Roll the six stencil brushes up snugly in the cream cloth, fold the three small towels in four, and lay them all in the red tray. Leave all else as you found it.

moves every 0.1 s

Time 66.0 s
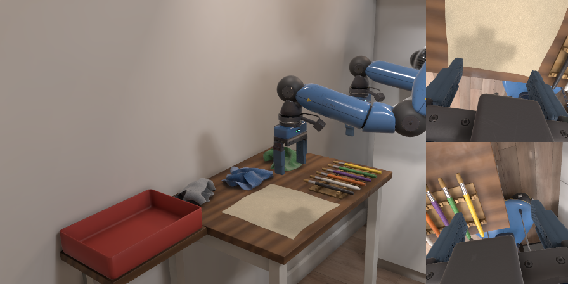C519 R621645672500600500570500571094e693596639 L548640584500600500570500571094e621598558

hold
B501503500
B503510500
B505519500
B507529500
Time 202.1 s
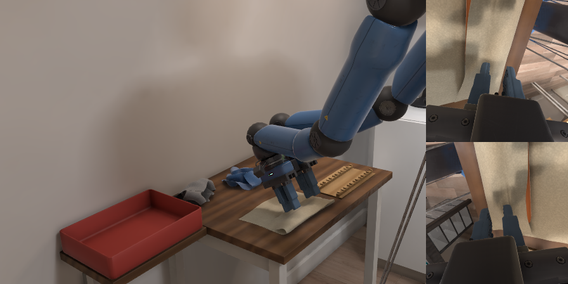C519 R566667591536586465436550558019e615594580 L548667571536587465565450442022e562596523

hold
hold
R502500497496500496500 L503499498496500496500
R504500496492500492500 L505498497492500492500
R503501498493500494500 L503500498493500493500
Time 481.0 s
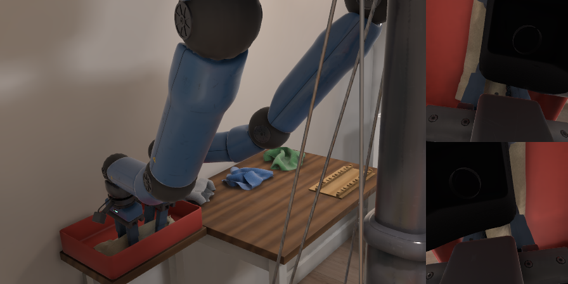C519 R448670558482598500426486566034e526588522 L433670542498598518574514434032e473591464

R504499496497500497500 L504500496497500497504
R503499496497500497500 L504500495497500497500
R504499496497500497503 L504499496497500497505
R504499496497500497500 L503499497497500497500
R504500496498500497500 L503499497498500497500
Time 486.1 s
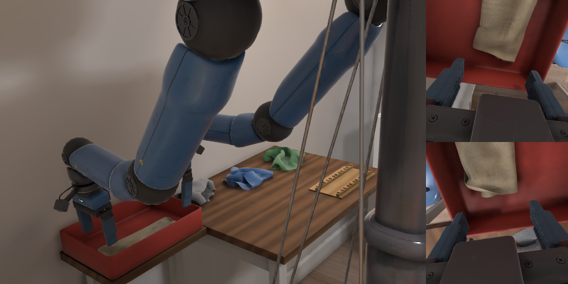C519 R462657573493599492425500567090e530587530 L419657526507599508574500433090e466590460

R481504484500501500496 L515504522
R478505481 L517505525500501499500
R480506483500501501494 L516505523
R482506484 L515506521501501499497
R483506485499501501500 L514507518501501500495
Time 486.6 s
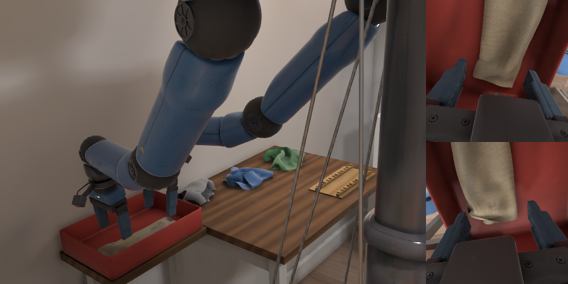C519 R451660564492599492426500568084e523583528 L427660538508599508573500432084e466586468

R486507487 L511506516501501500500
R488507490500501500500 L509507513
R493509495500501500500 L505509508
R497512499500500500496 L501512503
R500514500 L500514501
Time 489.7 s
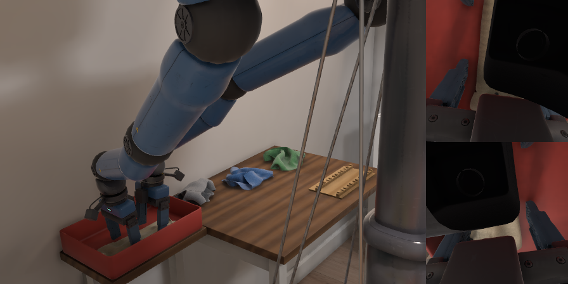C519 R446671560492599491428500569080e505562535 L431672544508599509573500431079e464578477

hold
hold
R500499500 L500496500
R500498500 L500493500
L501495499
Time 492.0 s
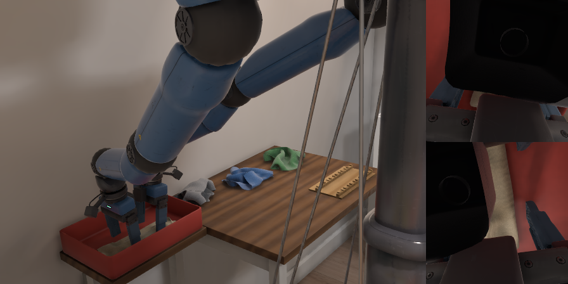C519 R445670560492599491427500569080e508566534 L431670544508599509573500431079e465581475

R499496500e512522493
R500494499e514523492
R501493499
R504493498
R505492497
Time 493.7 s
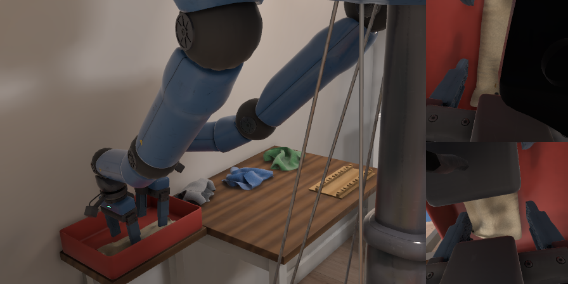C519 R447664559492599491427500569080e520586527 L431670544508599509573500431079e466585474

Re504520498 Le503522494
Re504522498 Le503524494
Re503523498 Le503524495
Re502521498 Le502522496
Re502518499 Le501519497
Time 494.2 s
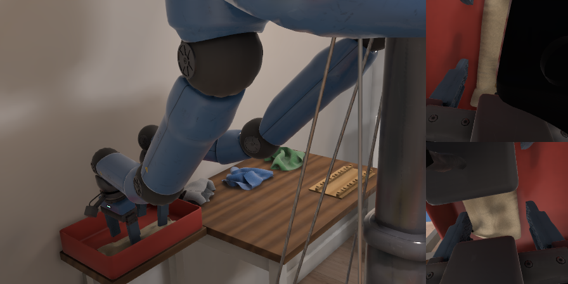C519 R447664559492599491427500569080e521597526 L431670544508599509573500431079e467598471

R500500500e501515499 Le500515498
Re501511499 L500501500e500511499
R500501499 Le500506500
hold
R500500500
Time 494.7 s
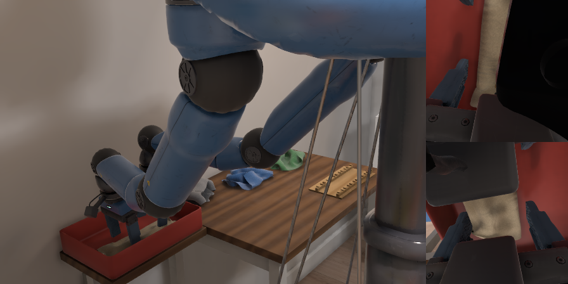C519 R447664559492599491427500569080e522602526 L431670544508599509573500431079e468603471

hold
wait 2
R500502500
R500504500
R500505500 L500500499
R500505500 L500501499
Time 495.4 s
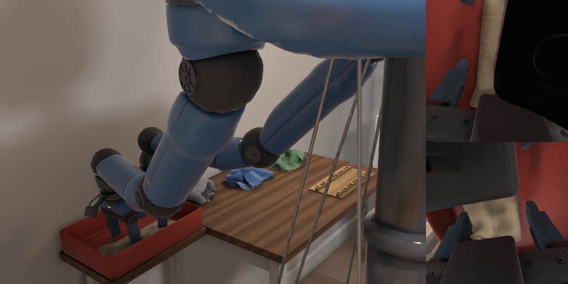C519 R447666559492599491427500569080e521602526 L431670544508599509573500431079e468603471

R499505501
R499505501
R500505500 L500500500
R500505500 L500501500
R499506500
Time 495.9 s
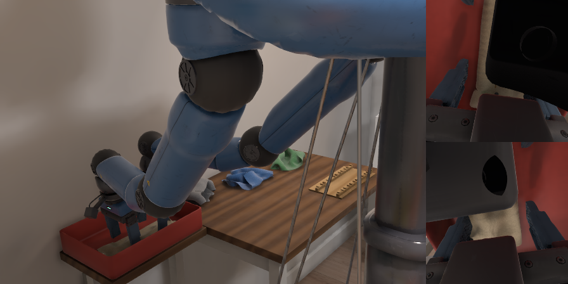C519 R447669560492599491427500569080e521601526 L431670544508599509573500431079e468603471

R499505501 L500500500500500499500
R500505501 L500501500
R500505500 L500502500
R500504500 L501503500
R500503500 L501503500
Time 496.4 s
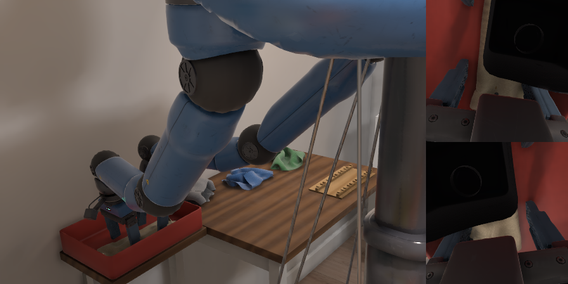C519 R446672560492599491427500569080e520600527 L431672544509599509573500431079e467602471

R501503500 L501503499
R500503500 L500503499
R500504500 L500504500
R500503500 L500504500
R500503499 L500504500
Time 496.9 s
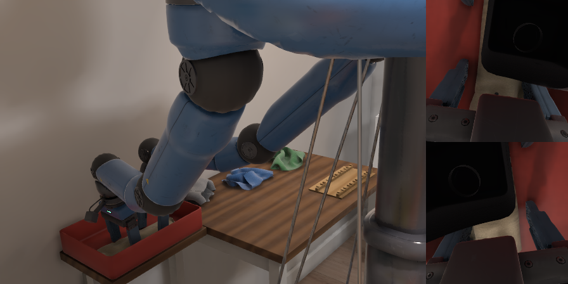C519 R446674560492599491427500569080e520600527 L431673544509599509573499431079e467602471

R500500500 L500500500
hold
hold
hold
hold
hold
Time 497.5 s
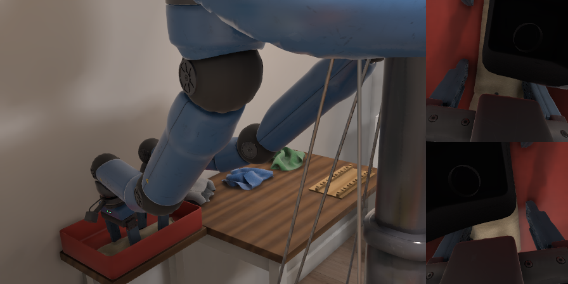C519 R446674560492599491427500569080e520600527 L431673544509599509573499431079e467602471

R500499499499500499500 L500500499499501500500
R500499498498500498497 L501501499498501499497
R500499498499500498497 L501501500498500499497
R501500499500500499497 L501500500499500499497
R501500499500500500497 L501499499500500500497
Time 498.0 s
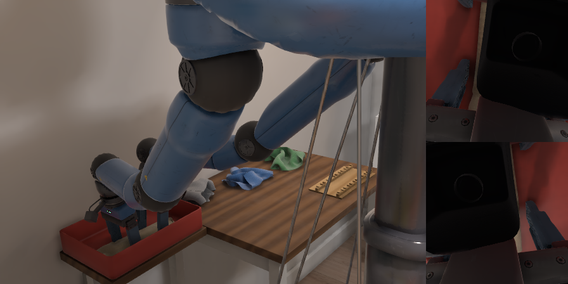C519 R446674559494599489427503569077e518598528 L431674543511599506572497431076e466600473

R501500499500500500497
R501499499 L501500499500500500497
R501500499499500500497
R501500499 L501500499500500500497
R501499499500500500497
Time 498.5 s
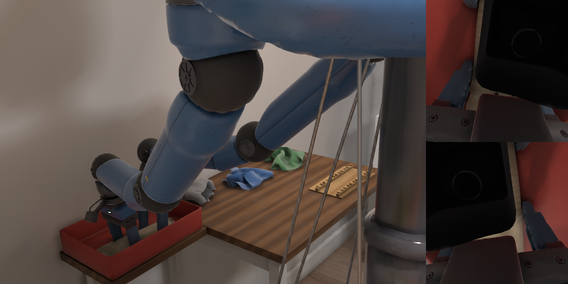C519 R447674559494599488427504569071e519599528 L432674543511599506572497431067e467601472

L501499499500500499497
R501500499500500500497 L501499499
R501500499 L501500499500500500497
R501500499500500500497 L501500499
R501500499 L502500499500500500497
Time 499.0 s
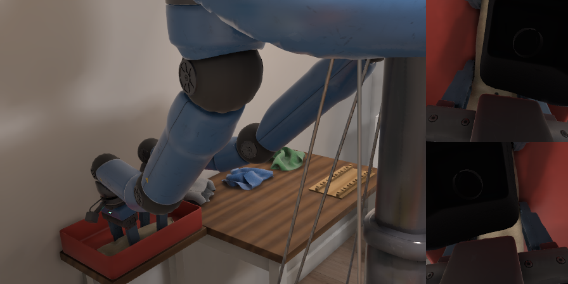C519 R447674559494599489427504569062e519600527 L432674542511599506572496431062e467602472

R502500499500500499497
L501500499499500500497
R501499499499500500497 L501500499
L501500499500500499497
R501500499500500500497 L501500499
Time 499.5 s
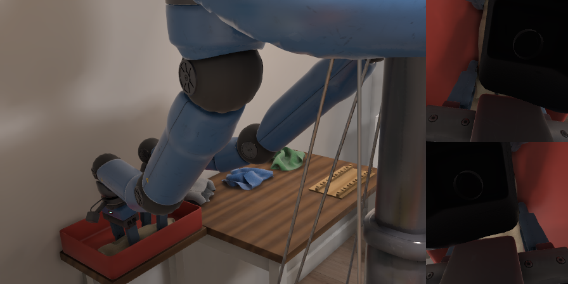C519 R448673558495599488428505569056e520600527 L433674542512599505572495431053e467602472

L501500499500500500497
R501500499500500500497 L501500499
R501500499 L501500499500500500497
R501500499500500499497 L501500499
R501500499 L501501499500500500497
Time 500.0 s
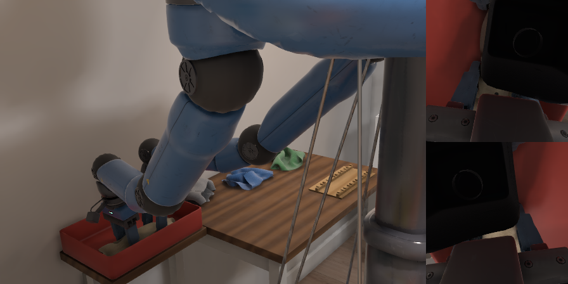C519 R448674558495599488428505569048e520600527 L433673542512599505572495431047e467602471

R501500499500500500497 L501500499
L501500499500500500497
R501500499499500500497 L501500499
R501500499 L501500499500500500497
R501500499500500500497
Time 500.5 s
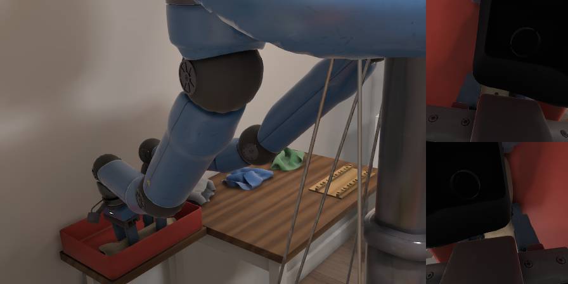C519 R449674557495599487428505569042e520600527 L434674541512599505572495431040e468603471

L500500500500500500497
R500500500500500500497
L500500500500500500497
R500500500500499500497
R500500500500500500497 L499501500500500500497
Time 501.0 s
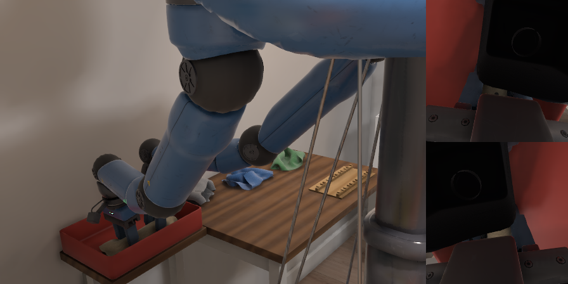C519 R449674557495599487427505568035e520601526 L434674541512599505572495431036e468603471

R500500500500500500497
R500500500500500500497 L500500500500500500497
R500500500500500500497
R499500500500500500497 L500501500500500500497
hold
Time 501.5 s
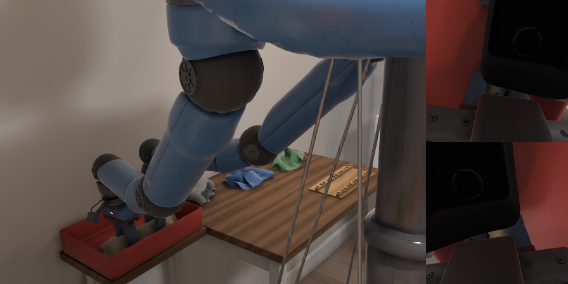C519 R449674557495599487427505568029e520601527 L434673541512599505572494431029e468603471

R500500500500500500497 L500501500500500500497
hold
R500501500500500500497 L500502500500500500497
hold
R500501500500500500497 L500502500500500500497
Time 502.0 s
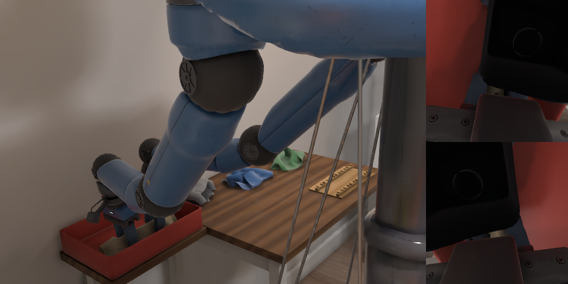C519 R449673557495599487427505568027e520601526 L434673541513599505572494431027e468603471

L500502500500500500497
R500501500500500500497 L500502500500500500497
R500501500500500500497 L500502500500500500497
R500501500500500500497 L500502500500500500497
hold
R500501500500499500497 L500502500500500501497
R500501500500499500497 L500502500500500501497
hold
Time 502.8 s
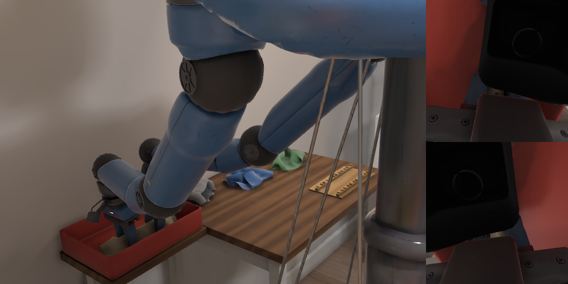C519 R449673557495599488427505568027e520601526 L434673541512599505572495431027e468603471

R500501500500500499497 L500502500500500500497
hold
R499500501500500500497 L499501501
R499499501500500501497 L499500501
R500499501500500500497 L500500500500500500497
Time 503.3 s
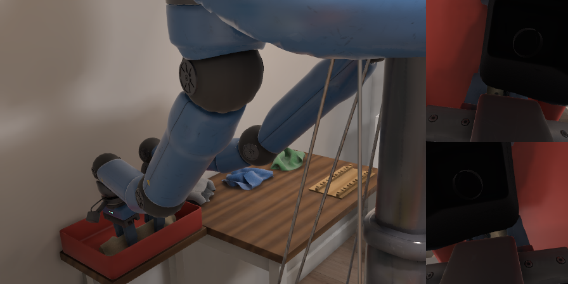C519 R449673557495599487427505569026e520601526 L433673541512599505572495431027e468603471

R500499501500500500497 L500499500500500500497
R499498501501500500497 L499499500500500501497
R500498501501500500497 L499499500500500501497
R500498500500500500497 L500499500500500500497
R500498500500500501497 L500498500500500500497
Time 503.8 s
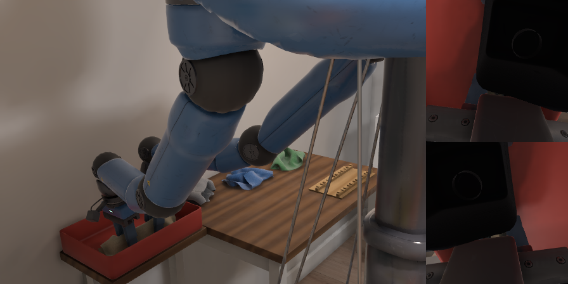C519 R448672558495599488427505569025e520601526 L433672541512599505572495431025e468603471

R500498501500500501497 L499498501500500500497
R500499501500500500497 L500499501500500500497
R499498501501500500497 L499498501501500501497
R499498500501500500497 L499498500501500501497
R500498500500500500497 L500498500500500500497
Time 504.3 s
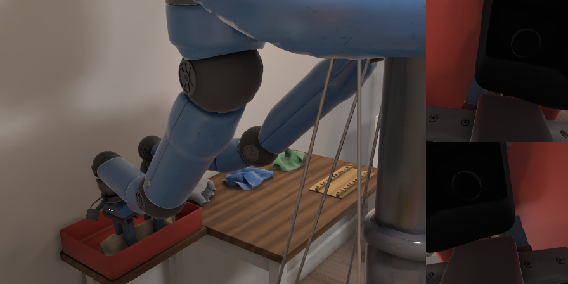C519 R448671558495599489427504569024e521601526 L433672542511599506572496431025e468603470

R500497500500500500497 L500497500500499500497
R499497501500500501497 L499497501500500501497
R499497501501500501497 L499498501501500501497
R500497501501500500497 L500497501501500500497
R500497500 L500497500
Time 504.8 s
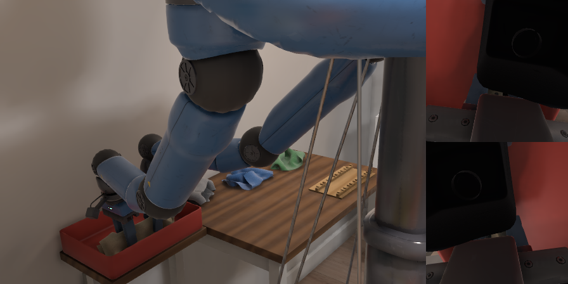C519 R448670558494599490427503569024e521601526 L433670542511599507572497431025e468603470

R499497500500500501500 L499497500500500501500
R499497500 L499497500
R500497500 L500497501
R500497501501500500500 L500497501501500500497
R500497501 L500497501501500501497
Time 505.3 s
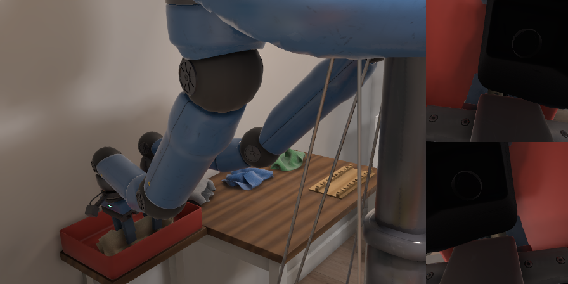C519 R448669559493599490427502569024e521602526 L432669543510599507572498431025e468603470

R499497500 L499498500501500501497
R499497500500500501500 L499498500
R499497500 L500497500
R500497500 L500497501500500501497
L500498501500500501497
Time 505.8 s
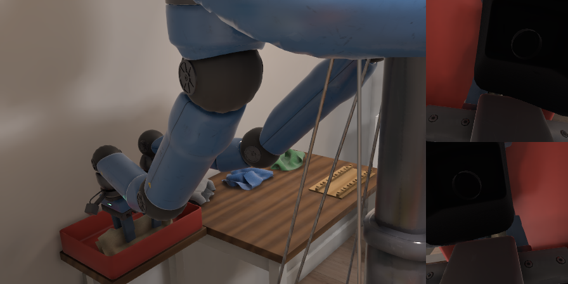C519 R447667559492599491427501569024e521602526 L432668543509599508572499431025e468604470

R500499500
L500499500500500500497
L500500500500500500497
L500500500500500500497
R499498500501500500500 L499497501
R498495502 L498494502501500500497
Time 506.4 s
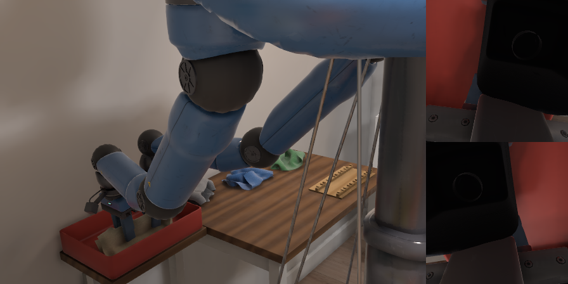C519 R447667559492599491428500569024e521602526 L432667543508599508572499431025e468603470

R498493502 L498493502501499500497
R497492502500500501497 L497493503500499500497
R497493503500500501497 L497492503500500500500
R497493503 L497492503
R497493503 L497493503501500500497
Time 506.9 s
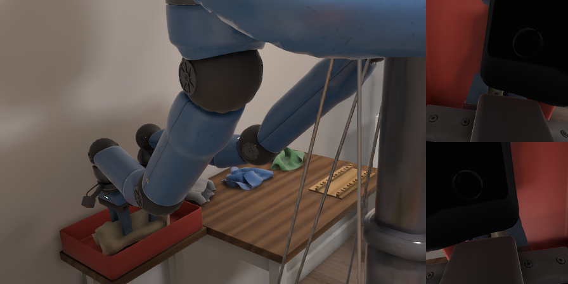C519 R445663561491599491427499569024e520600527 L430663545508599509573500431025e467602471

R497493503 L497494503
R497494503501500500500 L497494503
R497494503502500501500 L496494503501499501500
R496494504 L496494504502499502497
R496495504501500502500 L496494504502500502500
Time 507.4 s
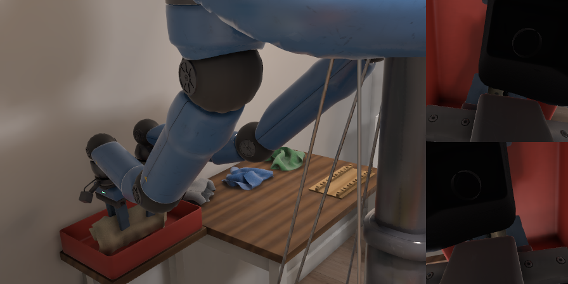C519 R443660563490599493427497569024e519599528 L428660547507599511573503432025e466601472

R496495504502500502500 L495494504502500502500
R496495504502500502500 L495495504
R496494504502500502497 L495495504502500502497
R496495504 L495495504502500502497
R497497503501500501500 L497497503501500501497
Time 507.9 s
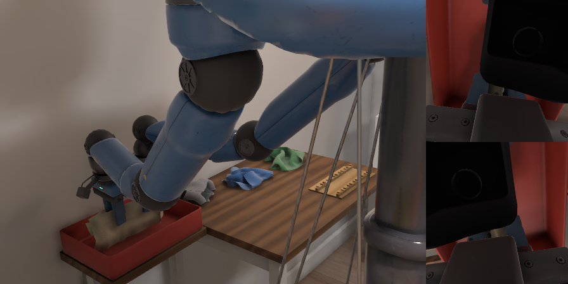C519 R441658565487599496428493569024e518598528 L425658549504599514572507431025e466600473

hold
L500499500500499500497
L500499500500499500497
hold
hold
R501499499500500500497 L500499499500500500497
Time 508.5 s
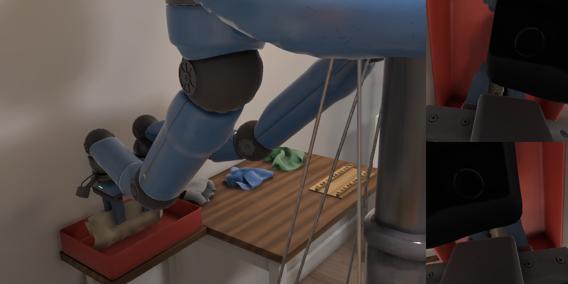C519 R440657565486599497428492569024e518598528 L425658549504599514573507432024e465600473

R501499500500500500497 L500499499500500500497
R501500500500500500497 L500499500500500500497
R501500500500500500497 L500500500500500500497
R500500500500500499497 L500500500500499501497
R500499500500500499497 L500499500500499501497
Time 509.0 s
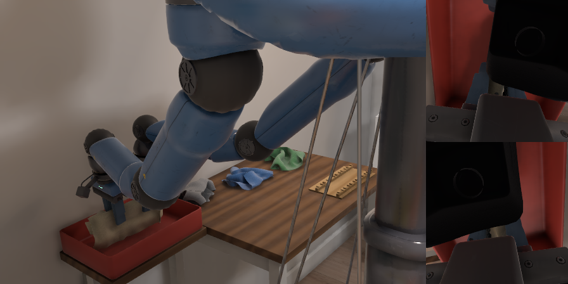C519 R440658565486599497428492569024e518598528 L425658549504599514572507431024e466600473

R500499500500500500497
R501499499500500500497
R501499499500500500497 L500499499500500500497
hold
R500500500 L500500500
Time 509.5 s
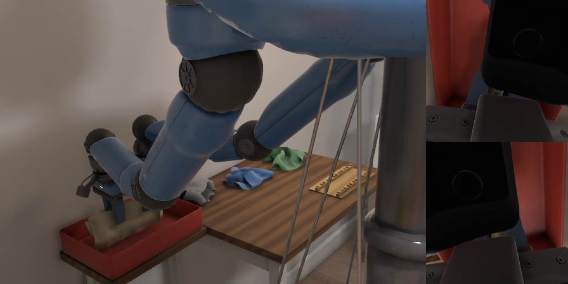C519 R440657565487599497428493569024e518598528 L425657549503599514573507432024e466600473

L500500500501500500497
R500499500500500500497 L500499500501500500497
R501499500500500500497 L500499500500499500497
R501499500500500500497 L500499500500499500497
L500500500500500500500
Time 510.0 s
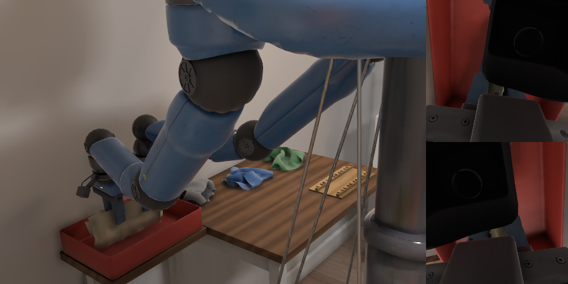C519 R440657565486599497428492569024e518598528 L425657549504599514573507432024e466600473

R500500500
R497502503502499502500 L497501502502499502500
R495504505504499504500 L495503505504499505500
R495505506505499505497 L494505505505499506497
R495505506506499505497 L495505505506499506497
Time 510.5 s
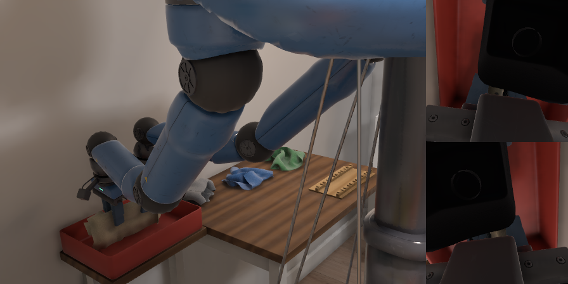C519 R439659567482598501427486567024e519599528 L423659551498598519573514433024e467601472

R496505505506499505497 L495505505506499506497
R497505503505499505497 L496505503505500506497
R500506501503500504497 L499505501504500504497
R502507499502500502500 L502506498502499502497
R504508497502500501497 L504507496501499501497
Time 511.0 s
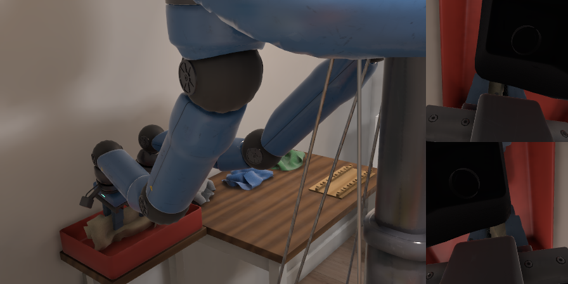C519 R437663569474596508428475565024e523603525 L422663552490596527572525435024e470605468

R504507496501499501497 L504507496501500501497
R505506496501499501497 L504506495501500501497
R505506496 L504505495501499501497
R505505495 L505505495501499501497
R506504494500500499497 L505504495500500500497
